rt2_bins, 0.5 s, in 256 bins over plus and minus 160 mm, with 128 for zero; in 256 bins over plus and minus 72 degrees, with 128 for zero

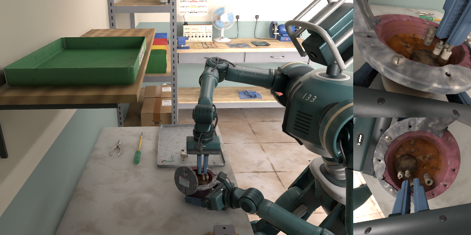R 434 8 97, 0 0 -100, 100 -7 0, 8. L 450 34 24, 70 -65 -29, -68 -74 2, 99. Base. Camera 568 956 703, -4 -92 -39, -100 5 -1

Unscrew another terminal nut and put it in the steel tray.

0 129 128 128 128 128 97 203 128 128 128 128 128 128 49 128 128 128
